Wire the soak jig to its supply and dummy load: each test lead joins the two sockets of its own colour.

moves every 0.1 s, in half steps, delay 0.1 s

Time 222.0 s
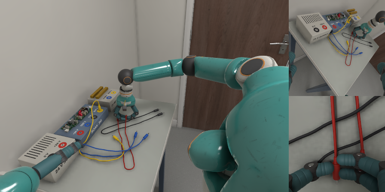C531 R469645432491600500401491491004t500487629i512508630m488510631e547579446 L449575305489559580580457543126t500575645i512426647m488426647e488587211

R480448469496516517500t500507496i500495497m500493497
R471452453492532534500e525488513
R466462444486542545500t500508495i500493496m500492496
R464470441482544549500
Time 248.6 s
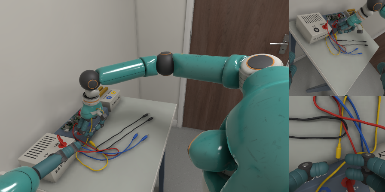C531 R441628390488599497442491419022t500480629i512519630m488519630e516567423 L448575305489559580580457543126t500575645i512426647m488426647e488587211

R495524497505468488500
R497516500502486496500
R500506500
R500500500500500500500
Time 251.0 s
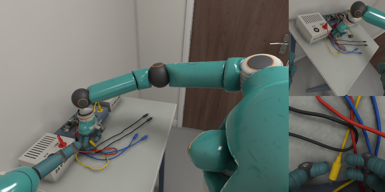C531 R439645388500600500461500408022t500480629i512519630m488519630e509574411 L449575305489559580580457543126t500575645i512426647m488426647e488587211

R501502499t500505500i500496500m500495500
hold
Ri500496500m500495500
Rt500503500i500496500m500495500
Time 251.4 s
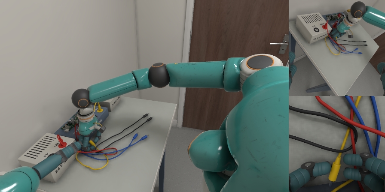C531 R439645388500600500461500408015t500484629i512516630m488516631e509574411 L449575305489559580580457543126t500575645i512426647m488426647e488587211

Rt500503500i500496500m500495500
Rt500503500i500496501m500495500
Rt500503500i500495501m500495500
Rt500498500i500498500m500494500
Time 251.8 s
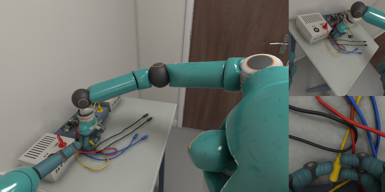C531 R439645388500600500461500408008t500487630i512512631m488511631e509574411 L449575305489559580580457543126t500575645i512426647m488426647e488587211

Ri500501500m500494500
Rt500504498i500496498m500497498
R501502501
Rt500506497i500495498m500498497
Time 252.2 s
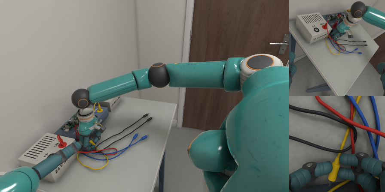C531 R439645388500600500461500408006t500486630i512511631m488508631e509574411 L448575305489559580580457543126t500575645i512426647m488426647e488587211

Rt500505497m500496497
Rt500505497i500495498
Rt500505497
R504498502t500506497m500495498
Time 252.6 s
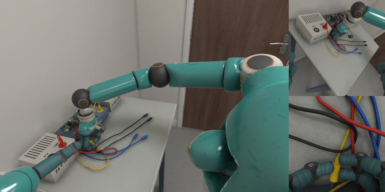C531 R439645388500600500461500408005t500487629i512510631m488509630e509574411 L449575305489559580580457543126t500575645i512426647m488426647e488587211

R525484510i500494497m500495497
R545470524500506503500
R557460546498526515500t500508496i500493497m500493497
R558456558494548529500
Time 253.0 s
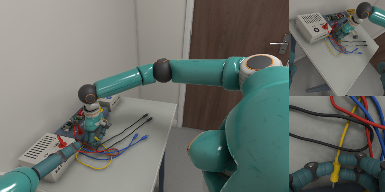C531 R446641392498600500457499410004t500488629i512510631m488509631e514573418 L448575305489559580580457543126t500575645i512426647m488426647e488587211

R546464561488560535500
R532472557482564537500t500509494i500492495m500492495e595488579
R521476556480566537500
R515476559475566538500t500510494i500491495m500491495
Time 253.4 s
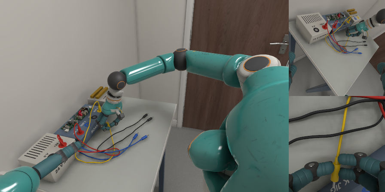C531 R454633405470595498425475439004t500488629i512509631m488509631e534569440 L449575305489559580580457543126t500575645i512426647m488426647e488587211

R511480563472566538500
R508480566471564539500t500511493i500490495m500490495
R503480567469562541500
R499480568468560542500t500512492i500490494m500489494
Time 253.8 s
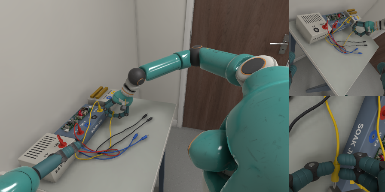C531 R456628419443582501418444487003t500488629i512509631m488509631e554569450 L449575305489559580580457543126t500575645i512426647m488426647e488587211

R498480569465558542500
R495482569465556542500t500514491i500489493m500488493
R492482569464556543500
R491484567462554547500
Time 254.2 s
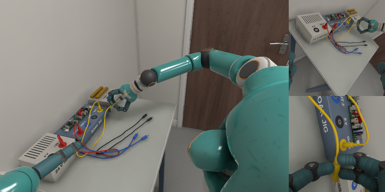C531 R454623434423562511444425535003t500488629i512509631m488509631e568573453 L449575305489559580580457543126t500575645i512426647m488426647e488587211

R488484567462552547500
R488484567460550549500t500515490i500488492m500486492
R488484564460548552500
R488486564460546552500t500516489i500487492
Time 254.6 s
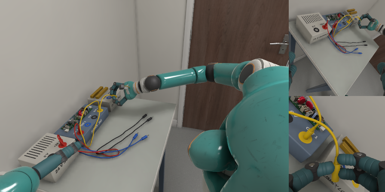C531 R452619447413542526485428567003t500488629i512509631m488509631e575590450 L449575305489559580580457543126t500575645i512426647m488426647e488587211

R487486560460544554500
R487486557460542557500t500517488i500486491m500485491e478618412
R488488559461538559500
R487488557466534558500
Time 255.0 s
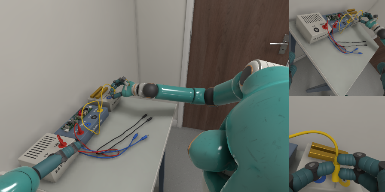C531 R449615464414514549540461583003t500488629i512508631m488509631e574615435 L449575305489559580580457543126t500575645i512426647m488426647e488587211

R487498552476522543500t500518487i500485490m500484490
R486506542487512525500
R489504523t500519486m500483490
R494500505500502503500
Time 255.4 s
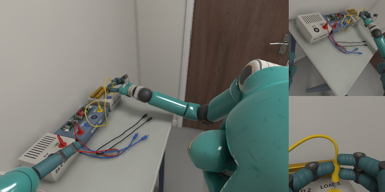C531 R447615475420501560559487580003t500488629i512508631m488509631e564628419 L448575305489559580580457543126t500575645i512426647m488426647e488587211

R500498500501500501500t500520485i500484489m500482489
hold
Rt500521484i500483488m500481488
hold
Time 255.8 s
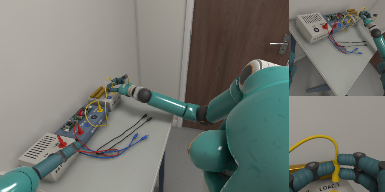C531 R447615475420500560559487580002t500489630i512508631m488509631e563628417 L449575305489559580580457543126t500575645i512426647m488426647e488587211

hold
R499498499t500522483i500482487m500480487
hold
hold
Rt500523481i500481486m500479486
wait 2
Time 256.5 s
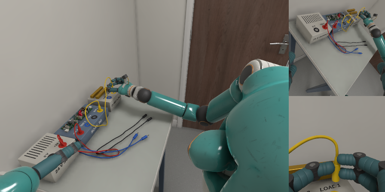C531 R447614475420500560559487580002t500489630i512508631m488509631e563628417 L449575305489559580580457543126t500575645i512426647m488426647e488587211

hold
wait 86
R501502499
R503506497499500501500
R504510499498500504500
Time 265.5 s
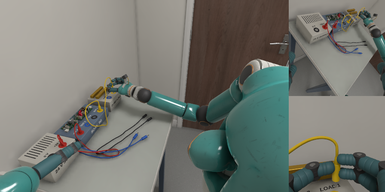C531 R447614475420500560559487580002t500489630i512508631m488509631e563628417 L448575305489559580580457543126t500575645i512426647m488426647e488587211

R504510499497500505500
R503510497498500504500
R503510497500500503500
R501512499
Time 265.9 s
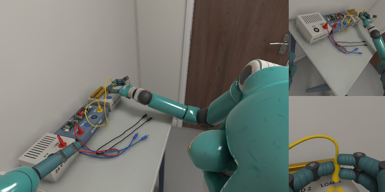C531 R448616474420498560560490580002t500489630i512508631m488509631e563630414 L449575305489559580580457543126t500575645i512426647m488426647e488587211

R501512499499500501500
R500512500
R500510500
R500508500
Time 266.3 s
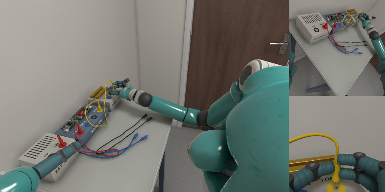C531 R448619474420498560560492580002t500489630i512508631m488509631e563631412 L449575305489559580580457543126t500575645i512426647m488426647e488587211

R500508500e501500499
Re501500501
hold
hold
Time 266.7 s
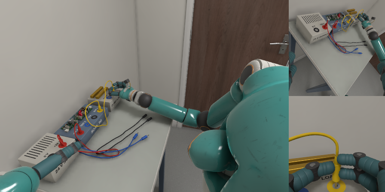C531 R448620474420497560560492580002t500489630i512508631m488509631e563631412 L449575305489559580580457543126t500575645i512426647m488426647e488587211

hold
R501516501
R501524501
R500532500
